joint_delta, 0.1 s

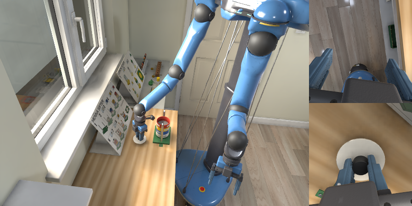R joints -17 22 46 0 -68 1, 516 -83 36, 1 0 -100, 28 -96 0, 26. L joints 45 -5 116 0 -93 -5, 352 491 240, 22 22 -95, 65 -76 -3, 94. Torso joints 830. Base. Camera 855 846 1076, -33 -72 -61, -92 39 4

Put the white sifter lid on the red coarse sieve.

R499449664500387461474 L501499501500500499500 B500500500
